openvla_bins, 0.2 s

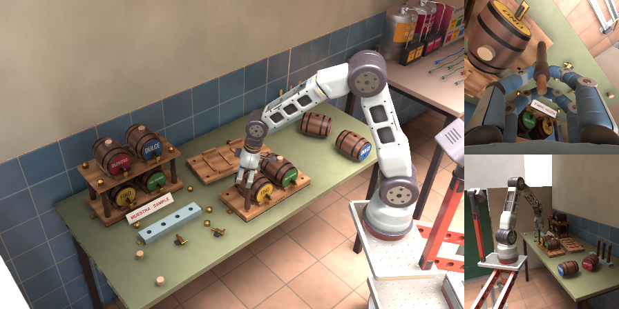R 41 92 1709, -18 75 63, -10 62 -77, 16, tips 19 -15 146, 18 17 146, -18 5 142, -18 -5 142. Base. Camera 1329, 0 -78 -63

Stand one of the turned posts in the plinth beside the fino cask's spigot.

128 132 131 128 128 128 2 128 129 127 128 126 127 128 126 127 128 130 127 128 128 128
